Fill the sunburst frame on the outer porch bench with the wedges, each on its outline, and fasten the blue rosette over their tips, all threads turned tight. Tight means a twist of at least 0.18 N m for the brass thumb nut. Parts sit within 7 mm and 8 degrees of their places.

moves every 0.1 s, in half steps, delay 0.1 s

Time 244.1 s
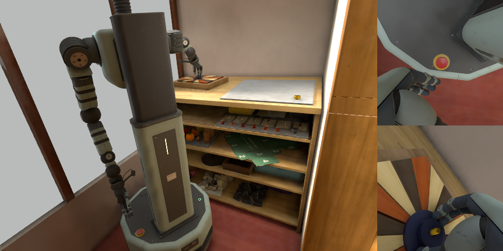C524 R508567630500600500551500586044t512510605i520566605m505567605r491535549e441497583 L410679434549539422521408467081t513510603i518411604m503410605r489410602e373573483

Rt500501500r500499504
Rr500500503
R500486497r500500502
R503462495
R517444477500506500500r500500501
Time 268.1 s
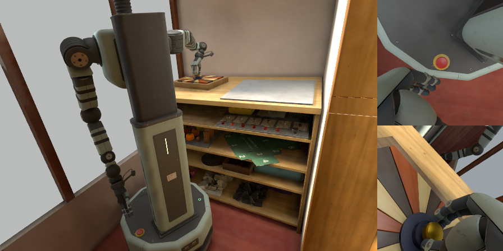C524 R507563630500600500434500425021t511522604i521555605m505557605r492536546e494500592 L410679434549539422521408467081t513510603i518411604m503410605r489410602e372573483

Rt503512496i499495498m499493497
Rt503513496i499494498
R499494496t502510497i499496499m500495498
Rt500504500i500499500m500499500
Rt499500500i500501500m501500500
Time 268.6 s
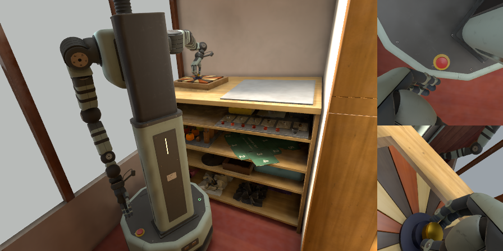C524 R507563630500600499433500426022t512522604i520555605m505557605r492536546e494500592 L410679434549539422521408467081t513510603i518411604m503410605r489410602e372573483

Rm500501500
Rt500500499i500501500
Rt500499500i500501500m500501500
Rt500497500i500503500m500503500
Rt501494500i500506500m500506500r500499503
Rt501496500m500505500r500498505
Rt501498500m500502500r500498506
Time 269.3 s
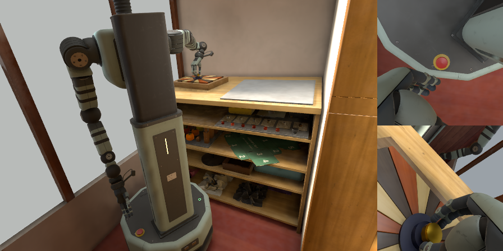C524 R507562630500600500433500426030t511517605i521559605m505561605r492536547e494500592 L410679434549539422521408467081t513510603i518411604m503410605r489410602e372573483

Rr500499505
Rr500500504
R499498496500488500500i499500500r500500503
R499498496500448500500e479478502
R497498497500408500500
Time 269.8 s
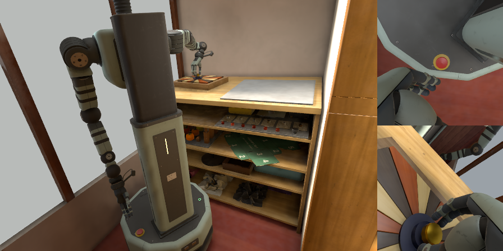C524 R507562630500600500435500424035t512515605i520563605m505563605r492534555e493500592 L410679434549539422521408467081t513510603i518411604m503410605r489410602e372573483

R497496497500388500500
R499496498500384500500
R500494497500384500500
R500494497500386500500
R500496497499386498500
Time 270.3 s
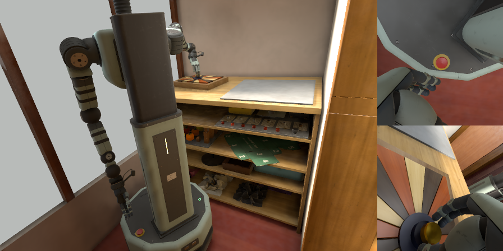C524 R507563630500600501525501403035t512515605i520563605m505563605r492534555e478487592 L410679434549539422521408467081t513510603i518411604m503410605r489410602e372573483

R500498497499386498500
R500498497499384498500
R500496497500384500500e455436462
R500496497500386500500
R500498497500386500500
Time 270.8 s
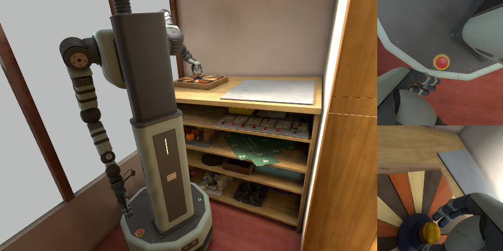C524 R507562630500600501597500474035t512515605i520563605m505563605r492534555e464469583 L410679434549539422521408467081t513510603i518411604m503410605r489410602e372573483

R499498498499384498500
R499498498499384498500e530460480
R502498499500388500500
R503500497500390500500
R503500497500394500500
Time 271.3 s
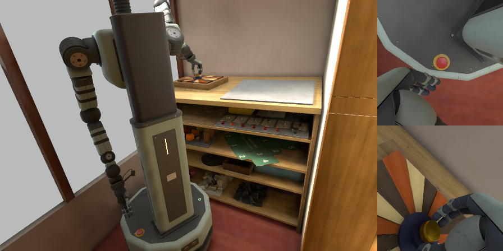C524 R507562629500600500571500571035t512515605i520563605m505563605r492534555e468458577 L410679434549539422521408467081t513510603i518411604m503410605r489410602e372573483

R502498499500396500500
R502498499500394500500
R500500500500388500500
R500500500500384500500
R499500498500384500500
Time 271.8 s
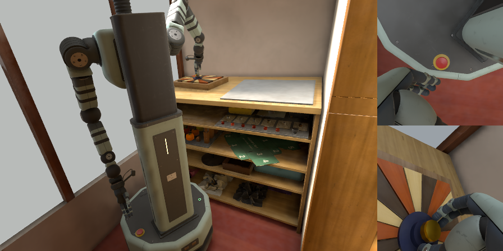C524 R507562630499600500482500598035t512515605i520563605m505563605r492534555e494458576 L410679434549539422521408467081t513510603i518411604m503410605r489410602e372573483

R497498497500384500500
R497498497500388500500
R502498496500426500500
R502498496500470500500
hold
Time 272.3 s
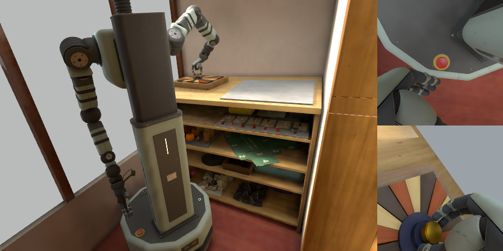C524 R508562630500600501409500542035t512515605i520563605m505563605r492534555e509472579 L410679434549539422521408467081t513510603i518411604m503410605r489410602e372573483

hold
hold
hold
hold
R499498498
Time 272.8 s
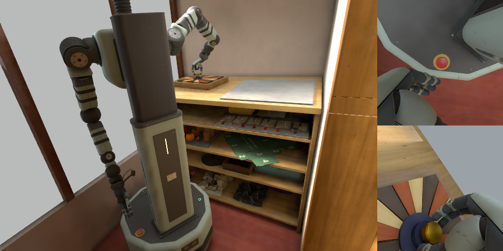C524 R507562630500600501408499540035t512515605i520563605m505563605r492534555e509472579 L410679434549539422521408467081t513510603i518411604m503410605r489410602e372573483

hold
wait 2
R499500498499502498500t500504500i500497500m500496500
R499502498t500505500i500495500m500495500
R499502498499504498500t500505500i500495500m500495500
R500500497500506500500t500505500i500495500m500495500
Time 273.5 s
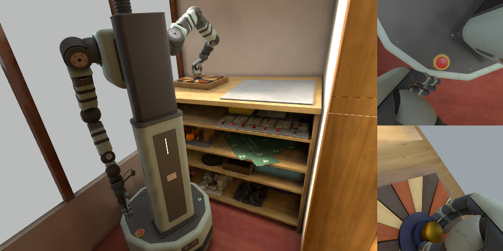C524 R507563630500600500409500541028t512519605i520559605m505560606r492534555e509473580 L410679434549539422521408467081t513510603i518411604m503410605r489410602e372573483

R500498497500506500500t500505500i500495500m500495500
R500498497500510500500t500501500i500499500m500499500
R500498497500530500500t501507498i500497499m500496498r500500499
R500498497502564499500t501514496i499494498m500493497r500500497
R500498497502590499500t501513496m500494497
